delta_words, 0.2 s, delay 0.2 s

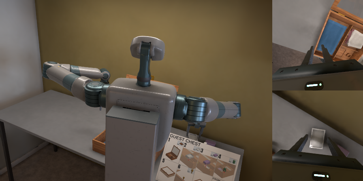R 517 1023 1594, 3 97 26, 99 0 -11, 86. L -183 792 1519, 0 100 0, 100 0 2, 34. Base. Camera 1064, 2 39 92, 100 -6 0

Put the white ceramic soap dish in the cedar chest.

R down 17 away 1 tipaway 0 L right 0 tipaway 0 B500500500
